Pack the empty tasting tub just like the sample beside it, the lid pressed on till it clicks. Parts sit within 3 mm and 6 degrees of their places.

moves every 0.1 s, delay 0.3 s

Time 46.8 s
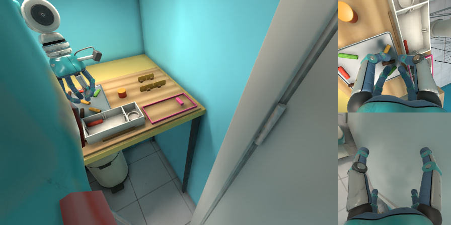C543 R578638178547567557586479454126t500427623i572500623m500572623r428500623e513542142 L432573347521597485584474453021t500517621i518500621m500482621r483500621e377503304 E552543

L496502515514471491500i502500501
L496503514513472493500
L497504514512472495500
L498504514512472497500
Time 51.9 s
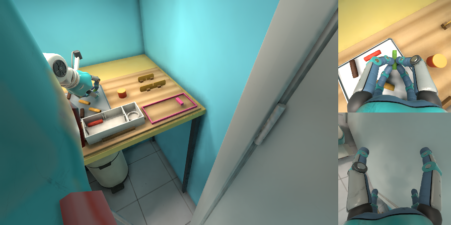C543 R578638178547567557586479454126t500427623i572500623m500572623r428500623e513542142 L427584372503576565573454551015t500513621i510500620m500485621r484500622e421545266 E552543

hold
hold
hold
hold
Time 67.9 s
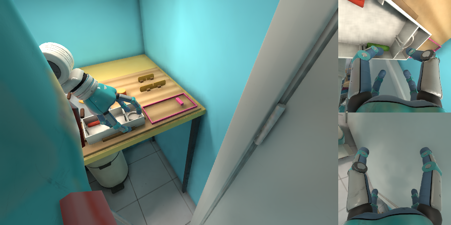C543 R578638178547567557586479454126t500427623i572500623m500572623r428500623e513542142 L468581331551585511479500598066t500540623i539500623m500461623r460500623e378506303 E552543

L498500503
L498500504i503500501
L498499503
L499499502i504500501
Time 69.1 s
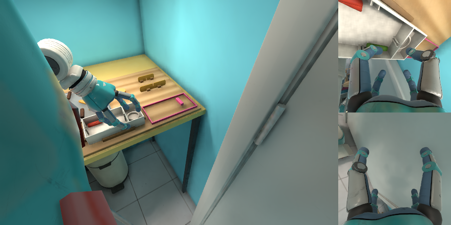C543 R578638178547567557586479454126t500427623i572500623m500572623r428500623e513542142 L467579332551585511479500598066t500540623i542500623m500461623r460500623e377504304 E552543

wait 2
L489494506505503504500t500492500i492500500m500508500r509500500
L477490513511506509500t500488500i488500500m500512500r512500500e492482501
L464490520517510515500t500488500i488500500m500512500r513500500e489475500
L454491526520513519500t500488500i488500500m500512500r513500500e489471500
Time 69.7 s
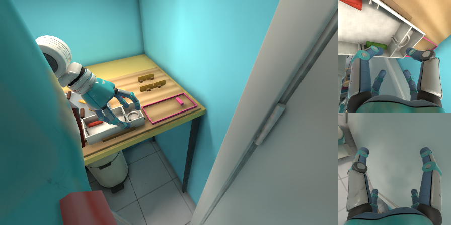C543 R578638178547567557586479454126t500427623i572500623m500572623r428500623e513542142 L467578332551585511479500598065t500540623i540500623m500461623r460500623e377503304 E552543

L449494529521514522500t500497499i495500498m500505498r506500498
L447497530521514524500t500490496i484500494m500516494r516500494
L447501530520514525500t500498500i497500500m500502500r502500500
L447503530519514525500t500492498i490500497m500510497r511500496e496488497
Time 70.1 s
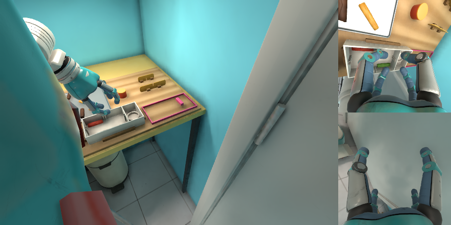C543 R578638178547567557586479454126t500427623i572500623m500572623r428500623e513542142 L449574342533590527498472596037t500525623i526500623m500474623r475500624e373493305 E552543

L447507530517514527500t500502502i503500503m500497503r496500503e498497497
L447509530516513527500t500497499i494500498m500506498r506500498
L451512529513511524500t500490495i484500492m500516492r515500492
L456513525510508520500t500502502i503500502m500496502r496500502
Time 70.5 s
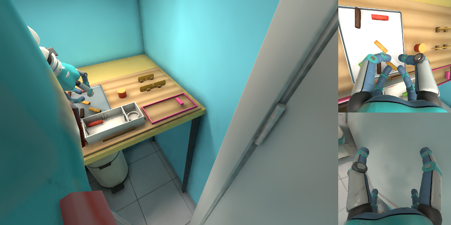C543 R578638178547567557586479454126t500427623i572500623m500572623r428500623e513542142 L426575356508587548532452581022t500519621i517500621m500483621r484500621e370484305 E552543

L467512519506504512500t500505503i508500504r491500504
L478509512
L489505506
L496502502
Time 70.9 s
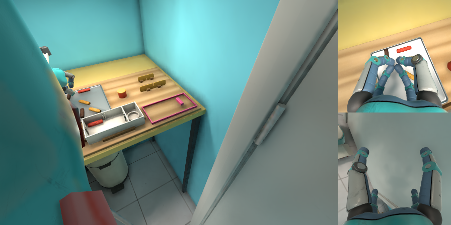C543 R578638178547567557586479454126t500427623i572500623m500572623r428500623e513542142 L405580367489577563560454566015t500516621i512500620m500488620r488500620e371485305 E552543

hold
hold
hold
L501500499502495501500
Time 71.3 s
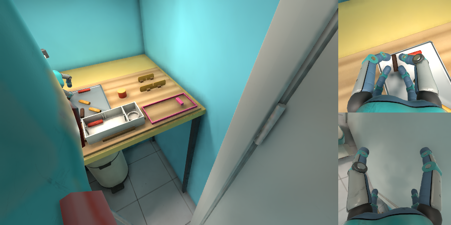C543 R578638178547567557586479454126t500427623i572500623m500572623r428500623e513542142 L401582370488576563560455566029t500521623i521500623m500479623r479500623e371487305 E552543

L502501498505491501500
L503502497507489501500
L502502497506489501500
L501504498504493501500
L501506500
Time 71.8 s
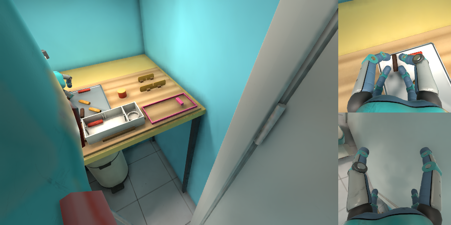C543 R578638178547567557586479454126t500427623i572500623m500572623r428500623e513542142 L401583369483574565556453568029t500521623i521500623m500479623r479500623e371490303 E552543

L500507500
L500506500
L499504500
L500502500e501504497
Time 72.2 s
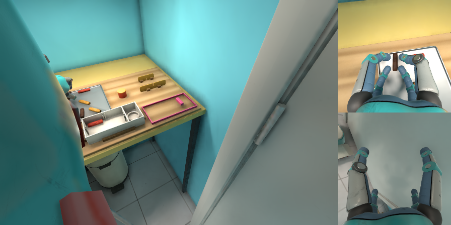C543 R578638178547567557586479454126t500427623i572500623m500572623r428500623e513542142 L402585369475570567550449570029t500521623i521500623m500479623r479500623e373498300 E552543

hold
hold
hold
Lt500494500i495500500m500504501r504500501
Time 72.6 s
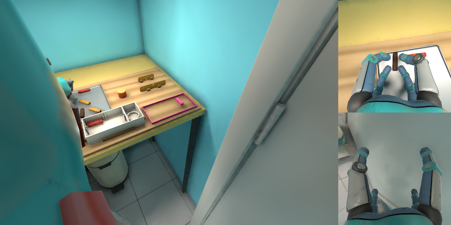C543 R578638178547567557586479454126t500427623i572500623m500572623r428500623e513542142 L402586369475569568550449570028t500521623i521500623m500480623r480500623e374500300 E552543

hold
Li495500500m500504500r504500500
Lt500498499i496500498m500503498r504500498
Lt500497497i494500496m500507496r507500496
Lt500499500i499500500m500502500r503500500
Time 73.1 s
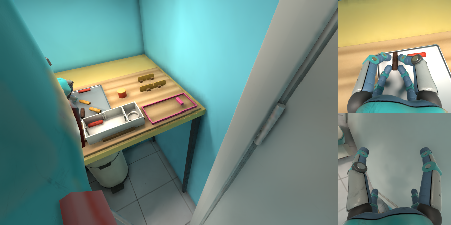C543 R578638178547567557586479454126t500427623i572500623m500572623r428500623e513542142 L402587369476570568550449570021t500517623i518500623m500483623r482500624e374500299 E552543

Lm500502501
Lm500502501
Lr503500500
L499497501m500503499r503500499
